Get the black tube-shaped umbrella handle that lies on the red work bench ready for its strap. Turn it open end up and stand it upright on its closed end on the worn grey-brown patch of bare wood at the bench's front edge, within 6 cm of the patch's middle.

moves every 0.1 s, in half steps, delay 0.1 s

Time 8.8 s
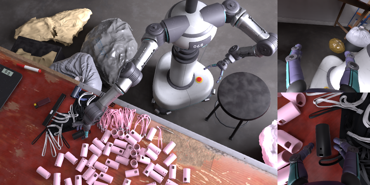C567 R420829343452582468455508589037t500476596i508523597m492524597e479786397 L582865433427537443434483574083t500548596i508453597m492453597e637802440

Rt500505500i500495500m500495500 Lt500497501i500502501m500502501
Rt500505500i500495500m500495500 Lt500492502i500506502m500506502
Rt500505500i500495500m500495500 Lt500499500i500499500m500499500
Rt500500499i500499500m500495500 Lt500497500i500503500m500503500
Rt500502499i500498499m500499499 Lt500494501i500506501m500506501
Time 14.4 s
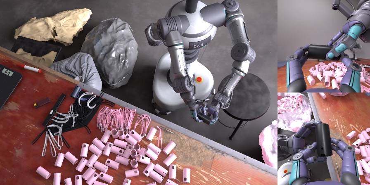C567 R552788349548571448439484422023t500483596i508518597m492517596e520739422 L556788348447446435420508559051t500534596i508470597m492473597e602789421

Lt500484499i500512499m500511499
Li500511499
Rt500509497i500492498m500492498
Rt500503499i500497499m500497499
Rt500499500i500501500m500501500
hold
Ri500501500m500501500
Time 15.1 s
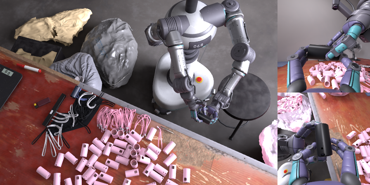C567 R553788349548571448439484422025t500481596i508518597m492518597e520739422 L556788348446446435420508559048t500533596i508472597m492475597e602789421

Rt500499500i500501500m500501500
Rt500497500i500503500m500503500
Rt500494500i500505500m500505500
Ri500504500m500504500
Rt500497500
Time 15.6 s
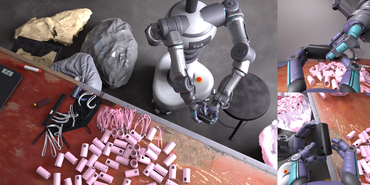C567 R552788349547571448439484422032t500478596i508521597m492521597e520739422 L556788348447446435420508559048t500532596i508472597m492475597e602789421

L500500500498498498500
R500498502502500504500 L498500500489496487500
R500498500507502508500 L498500502480494475500
R502498500509502511500 L498500502474494464500
R502496498509502513500 L498502502469492458500
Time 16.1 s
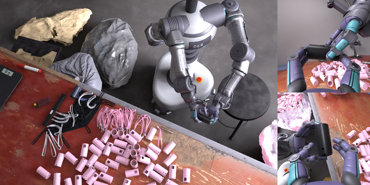C567 R552788349545573449439484422037t500475596i508524597m492523597e522739423 L555788348443446438420520556048t500532596i508472597m492475597e602789421

R502496498509502513500 L498500502467490454500
R502498500511502513500 L498500500467490454500
R504498500511502513500 L498500500467492456500
R504498498509504511500 L498500502469492458500
R502500500507504512500 L498500502473492462500
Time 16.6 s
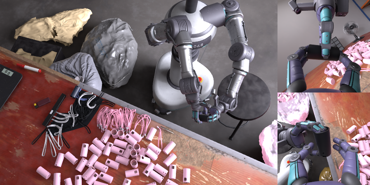C567 R553787349535583456440484422037t500475596i508524597m492523597e529743422 L555789349428455448433565537048t500532596i508472597m492475597e600787421

R500500500507502510500 L498502502478494467500
R502498500507500508500 L498500502480496475500
R502498500504500506500 L500500500485496481500
R500500500
L500500500498500496500
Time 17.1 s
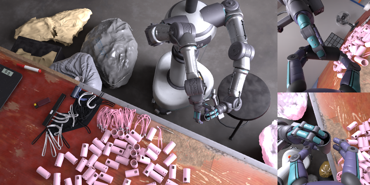C567 R553787349527588460440483422037t500475596i508524597m492523597e532745420 L554789349419466452452586518048t500532596i508472597m492475597e599785421

hold
hold
Rt500502500i500498500m500498500
R500498500t500505500i500495500m500495500
hold
Rt500505500i500495500m500495500
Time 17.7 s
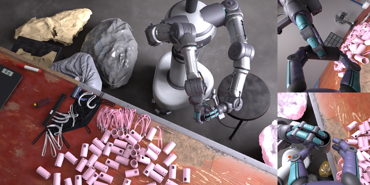C567 R553788348527588460440483422032t500478596i508521597m492521597e532745420 L554790349419466452454587517048t500532596i508472597m492475597e599785421

Rt500505500i500495500m500495500
Rt500501500i500495500m500495500
Ri500495500m500501500 L500498502
Rt500506498i500497499m500497499
Rt500512497i500494498m500494498
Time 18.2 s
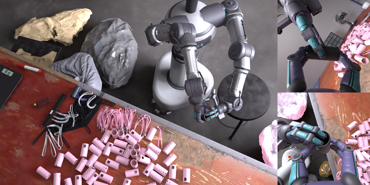C567 R553787348527588460440483422026t500479596i508516597m492517597e532745420 L554790349419466452454587517048t500532596i508472597m492475597e599785421

Rt500515495i500491497m500490497
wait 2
Ri500490497 Lt500492500i500506500m500504500
Lt500501500i500501500m500501500
Li500499500m500499500
hold
Lt500501500i500498500
Li500498500m500499500
Lt500504500i500493500m500495500
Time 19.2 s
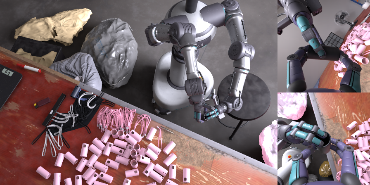C567 R553788348527588460440483422024t500482596i508516597m492517596e532745420 L554789349419466452454587517052t500535596i508471597m492472597e599784421

Lt500507500i500488500m500488500
Lt500507500i500486499m500485499
Lt500503500i500494500m500491500
Li500499500m500497500
Lt500499500m500501500
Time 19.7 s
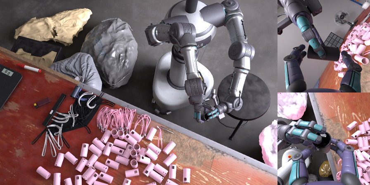C567 R553788348527588460440483422023t500482596i508516597m492517596e532745420 L554789349419466452454587517072t500542596i508458597m492459597e599784421

L508504505
L523510515i500501500
R498498494498506498500 L538514524
R495494484496514494500 L550520533e555484514
R492508468489524489500 L552522535
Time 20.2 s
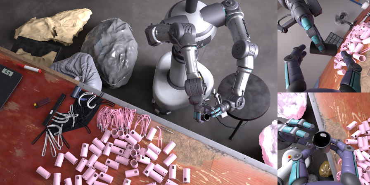C567 R553787348527587459439483423023t500482596i508516597m492517596e533745420 L559791352419466452454587517070t500541596i508460597m492460597e604782422

R487536453485536483500 L546518529
R482560443480542477500 L533514520
R480572441478544473500 L523508513
R478578445478542471500 L512504507
R479580449480538469500
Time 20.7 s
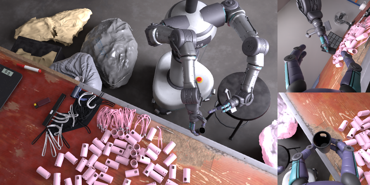C567 R549798335525576440415487449023t500482596i508516597m492517596e533750414 L570796358419466452454587517070t500541596i508460597m492460597e614780425

R481566461484530475500
R488544477489520487500
R495524488493510492500
R498516494496506496500
R498518494498504496500
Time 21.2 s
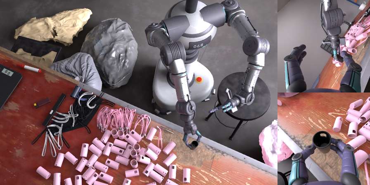C567 R546813326522563425404498471023t500482596i508516597m492517596e523756403 L570796358419466452454587517070t500541596i508460597m492460597e614780425

R498526496498502496500
R498522496498502498500
hold
hold
hold
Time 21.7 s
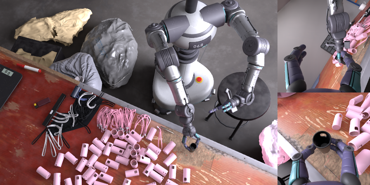C567 R545818325521561424404500474023t500482596i508516597m492517596e518759400 L570796358419466452454587517070t500541596i508460597m492460597e614780425

hold
R500514500500502496500
R500526502502504494500
R498530500502504494500
R498524502502502496500
